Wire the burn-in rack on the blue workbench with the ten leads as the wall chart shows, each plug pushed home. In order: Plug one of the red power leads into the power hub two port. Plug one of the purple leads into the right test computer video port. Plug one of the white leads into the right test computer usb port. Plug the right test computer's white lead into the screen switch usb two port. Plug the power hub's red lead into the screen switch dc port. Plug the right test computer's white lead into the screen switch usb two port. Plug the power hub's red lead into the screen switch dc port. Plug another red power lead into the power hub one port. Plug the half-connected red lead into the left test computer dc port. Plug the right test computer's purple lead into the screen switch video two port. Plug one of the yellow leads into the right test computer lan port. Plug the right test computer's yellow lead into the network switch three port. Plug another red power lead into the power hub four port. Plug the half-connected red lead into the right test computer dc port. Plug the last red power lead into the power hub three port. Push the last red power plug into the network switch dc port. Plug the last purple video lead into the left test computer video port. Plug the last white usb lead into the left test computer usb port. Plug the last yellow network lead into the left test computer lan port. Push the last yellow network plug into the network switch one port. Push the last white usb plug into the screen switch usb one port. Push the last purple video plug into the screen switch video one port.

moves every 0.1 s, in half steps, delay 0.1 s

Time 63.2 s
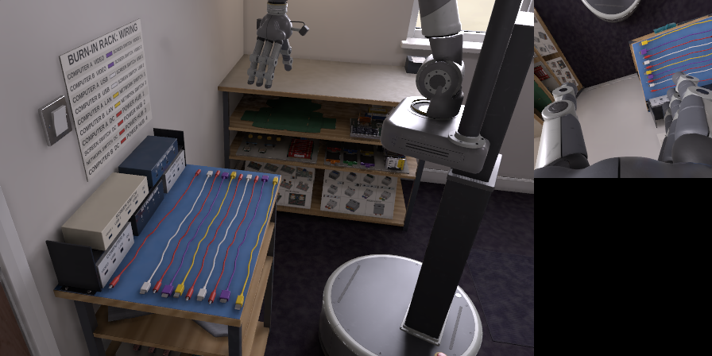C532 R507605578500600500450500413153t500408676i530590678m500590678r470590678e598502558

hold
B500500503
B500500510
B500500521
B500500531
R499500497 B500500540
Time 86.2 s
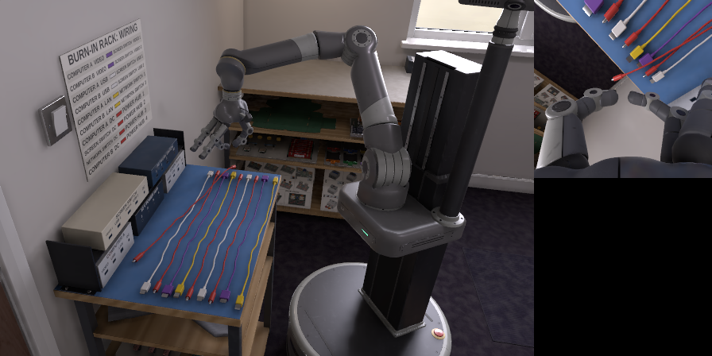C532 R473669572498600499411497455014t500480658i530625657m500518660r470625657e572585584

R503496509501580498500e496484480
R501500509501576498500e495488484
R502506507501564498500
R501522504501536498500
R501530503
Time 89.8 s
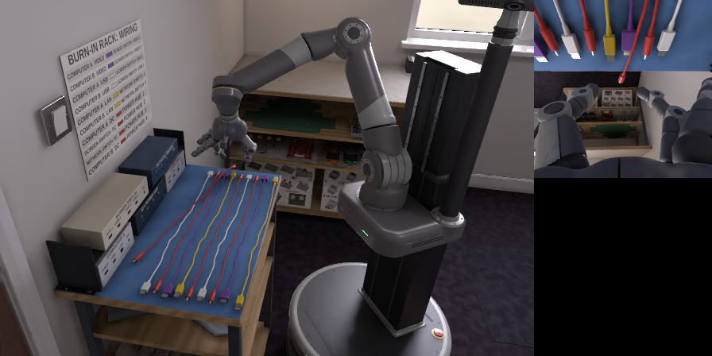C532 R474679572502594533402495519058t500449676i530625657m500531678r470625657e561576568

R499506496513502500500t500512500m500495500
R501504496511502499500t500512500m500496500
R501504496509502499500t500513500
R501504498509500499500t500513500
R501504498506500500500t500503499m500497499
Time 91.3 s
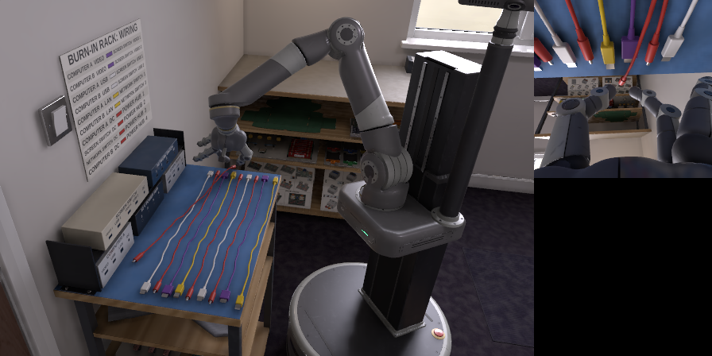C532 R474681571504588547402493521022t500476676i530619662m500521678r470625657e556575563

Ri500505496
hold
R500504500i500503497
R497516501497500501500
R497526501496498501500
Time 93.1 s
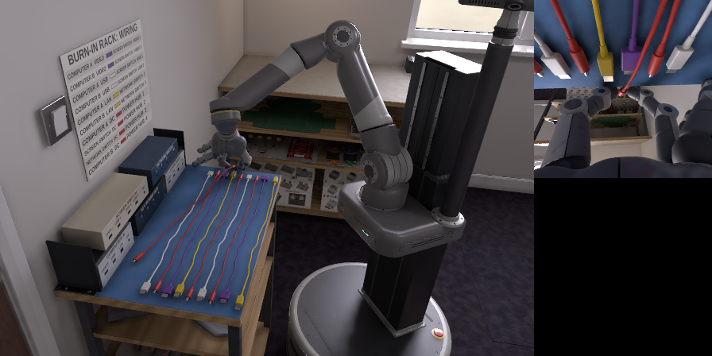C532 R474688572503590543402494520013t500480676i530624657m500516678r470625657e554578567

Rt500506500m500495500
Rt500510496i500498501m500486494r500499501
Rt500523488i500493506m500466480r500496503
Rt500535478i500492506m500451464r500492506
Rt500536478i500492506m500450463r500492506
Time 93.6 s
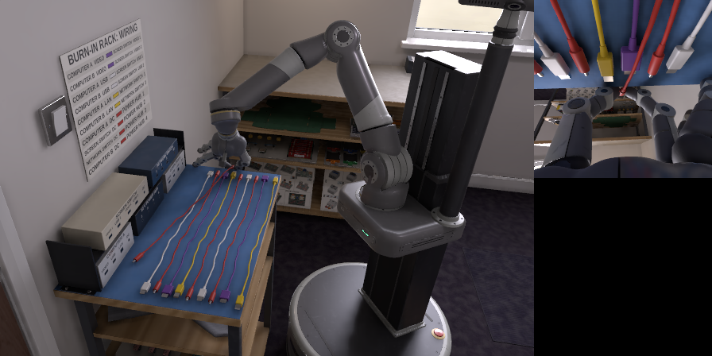C532 R473688572503590543402494520005t500484676i530621660m500512677r470621660e554578567

Ri500492506m500450463r500492506
Ri500492506r500492506
Rr500492505
Ri500492506r500492505
Rr500492505
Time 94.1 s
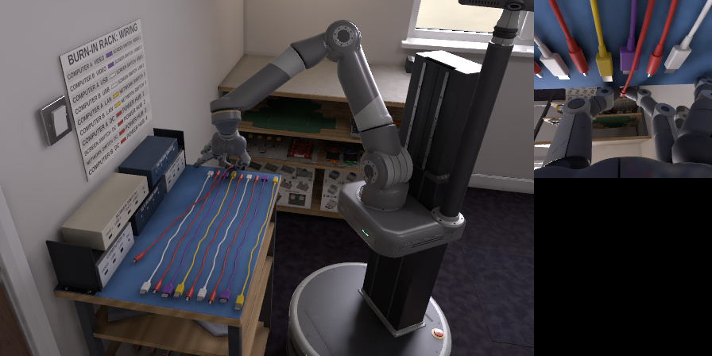C532 R473687572502590543402493520004t500485675i530617663m500512677r470608669e555578567

Ri500509493r500512492
Ri500515486r500519486
Ri500515486r500519485
Ri500506493
Ri500502498
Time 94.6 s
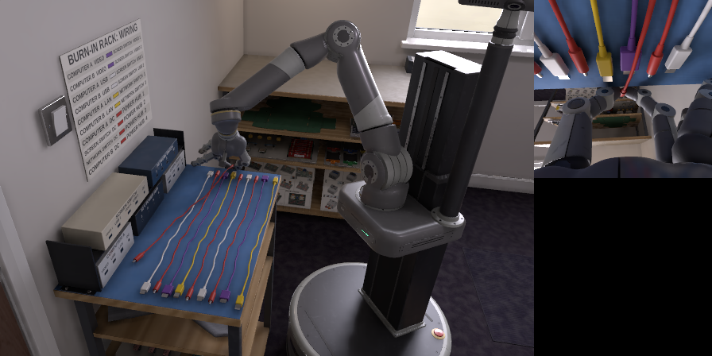C532 R473687572503590543402493520004t500485675i530628654m500512677r470624658e555578567

hold
Ri500501499
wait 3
R499476496
R498448493
R497424489501498498500e523474474
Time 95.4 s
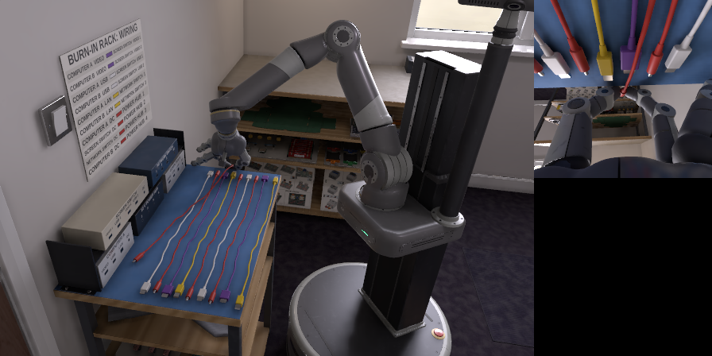C532 R473684571503590543402494520004t500485675i530627655m500512677r470626655e556576564

R496418480501492496500e525472468
R491430451505474497500e524470459
R487448418509454499500e524470453
R484464402510444501500e523474455
R481476399509440503500e523478461
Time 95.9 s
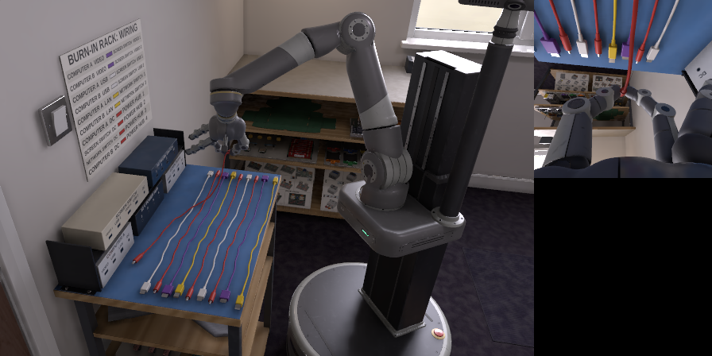C532 R470666557492588547400494494004t500485675i530627655m500512677r470626655e563568554

R479482398509440505500e520482471
R477486398508440507500e515488480
R473492403508442507500e509494490
R470498408508444509500e500502500
R463504410506444508500
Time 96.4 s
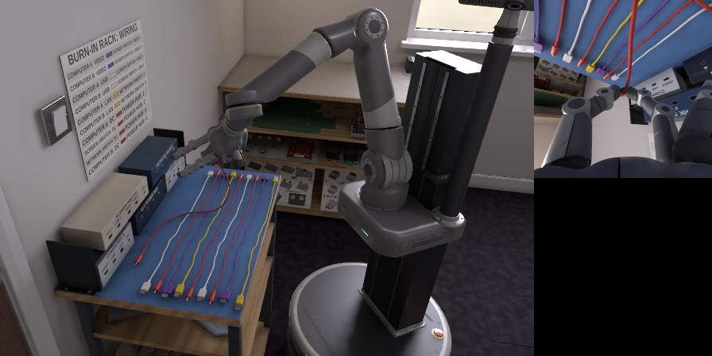C532 R462662527459582540423493436004t500485675i530627655m500512677r470626655e566565548

R459508413504444508500
R456514416501444509500
R454518417501446511500
R451520418501446511500e459524529
R451520420499448510500e453530533
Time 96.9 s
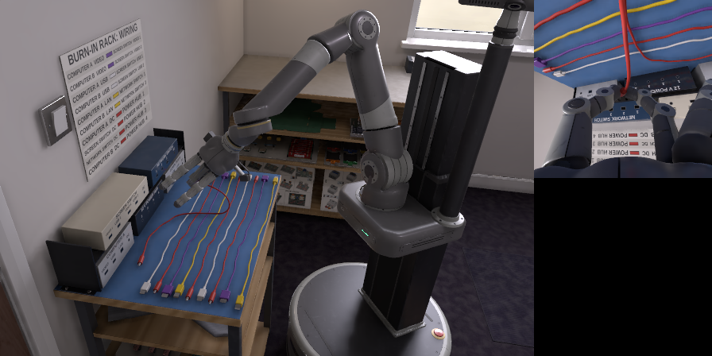C532 R451665505439577519461492408004t500485675i530627655m500512677r470626655e558569552

R450528435499454510500e446534529
R449538449501464511500e442538523
R453546472501478509500
R460548495503492505500
R468542506
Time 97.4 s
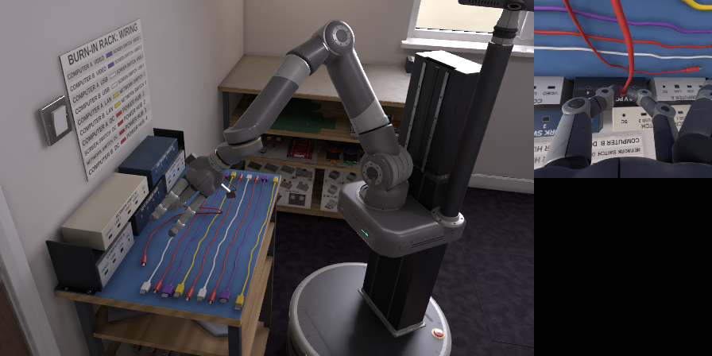C532 R438675490431572499494492401004t500485675i530627655m500512677r470626655e543578556

R475534506501500504500
R485520506
hold
hold
hold
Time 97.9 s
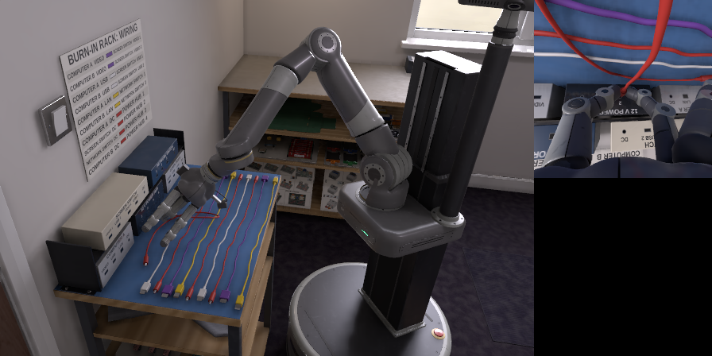C532 R433680491429571499494493400004t500485675i530627655m500512677r470626655e538581556

hold
hold
hold
hold
R489502501501502503500
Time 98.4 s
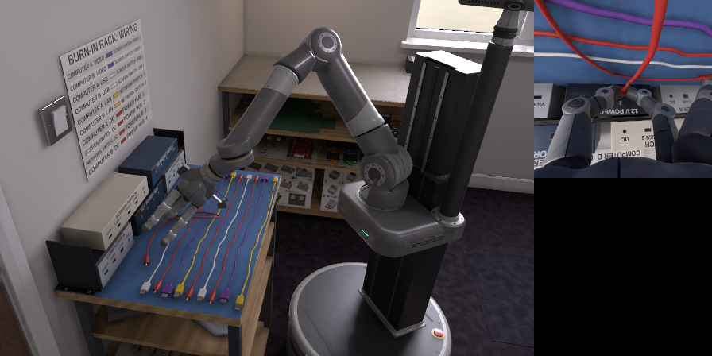C532 R433680491429571499494493400004t500485675i530627655m500512677r470626655e538581556

R480502502501502504500
R478502501501502504500
R482500504
R484500503
R484500503
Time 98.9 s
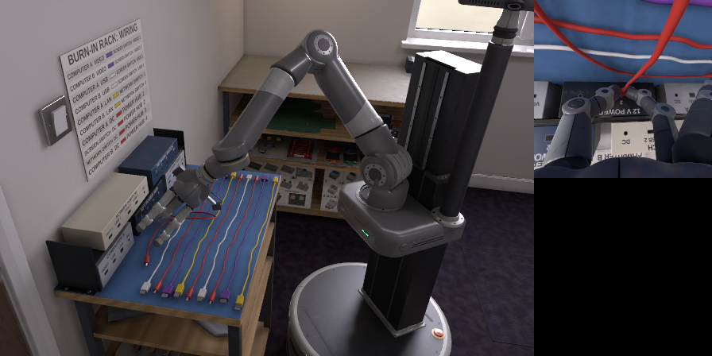C532 R429681492427569501493493400004t500485675i530627655m500512677r470626655e535583555

R484500503
R480502504
R477504505
R475504506
R480504504
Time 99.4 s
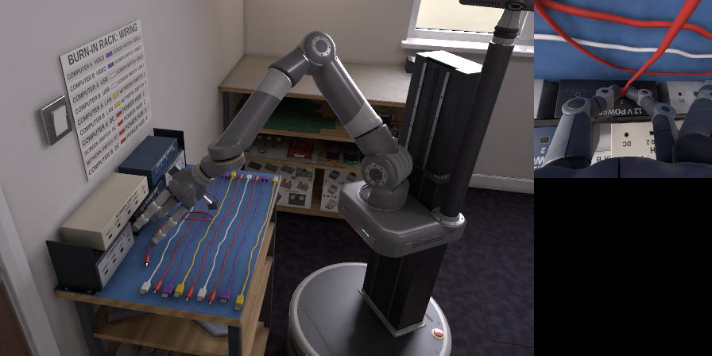C532 R426681493427569501493493400004t500486675i530627655m500513677r470626655e534584555

Ri500500499
hold
Ri500502498
hold
R487504502
